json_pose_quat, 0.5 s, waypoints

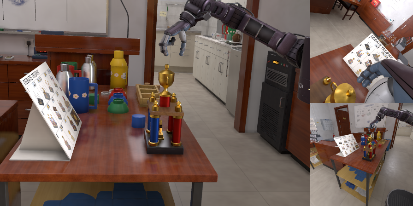R 571 -114 1109, -1 1 -100, 97 22 0, 44, tips 13 11 104, 20 68 105, 6 68 105, -9 34 56, -18 32 50. Base. Camera 772 1209 1245, -10 -97 -23, -99 10 5
{"arm": {"position": [0.571, -0.114, 1.109], "rotation": [0.007, -0.623, -0.782, -0.004], "gripper": 0.044, "thumb": [0.013, 0.011, 0.104], "index": [0.020, 0.068, 0.105], "middle": [0.006, 0.068, 0.105], "ring": [-0.009, 0.034, 0.056], "little": [-0.018, 0.032, 0.050]}, "base": [0.000, 0.000, 0.000]}

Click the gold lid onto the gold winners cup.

{"arm": {"position": [0.517, -0.119, 1.134], "rotation": [0.005, -0.622, -0.783, -0.005], "gripper": 0.060, "thumb": [0.013, 0.003, 0.104], "index": [0.020, 0.076, 0.105], "middle": [0.006, 0.076, 0.105], "ring": [-0.009, 0.034, 0.055], "little": [-0.018, 0.032, 0.049]}, "base": [0.000, 0.001, -0.001]}
